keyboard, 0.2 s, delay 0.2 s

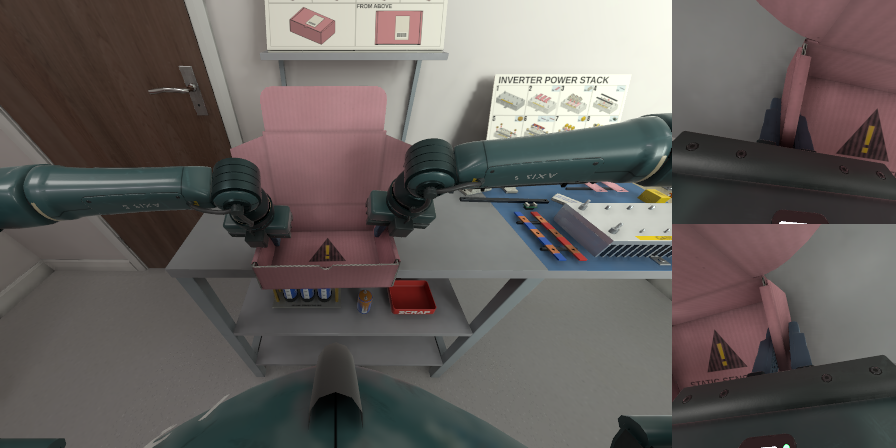R 102 336 351, -10 92 38, 99 11 1, 13. L -142 361 348, -2 92 39, 100 3 0, 9. Base. Head 0 42. Camera 1182, 0 67 74, 100 0 0

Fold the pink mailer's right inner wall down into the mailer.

R> d1 r1 x13 L> x9
